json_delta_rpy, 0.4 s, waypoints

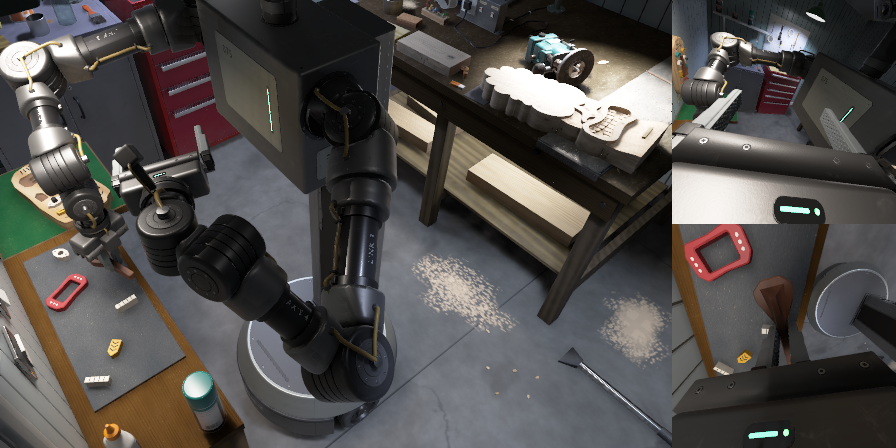R 479 -109 114, 0 0 -100, -93 -38 0, 14. L 360 132 549, -35 -94 -7, -93 34 12, 110. Base. Camera 534 790 1056, -42 -53 -74, -79 61 0

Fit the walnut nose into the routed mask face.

{"right": {"position": {"x": 1.6, "y": -153.6, "z": 4.1}, "rotation": {"roll": 0.0, "pitch": 0.3, "yaw": -1.4}, "grip": 0.00}, "left": {"position": {"x": -0.3, "y": -0.3, "z": -0.2}, "rotation": {"roll": 0.1, "pitch": 0.0, "yaw": 0.0}}, "base": {"forward": 0.1, "left": 0.0, "turn_left": 0.0}}
